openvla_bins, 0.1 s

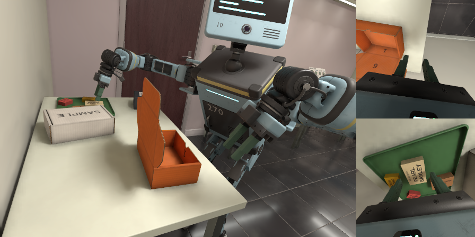R -420 -117 1067, -42 88 23, 40 41 -82, 72. L 137 78 517, -59 76 27, 22 47 -85, 38. Base. Camera 1253, 16 -91 -38

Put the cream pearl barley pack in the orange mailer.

123 138 131 128 127 128 161 128 128 128 128 128 128 87 128 128 128
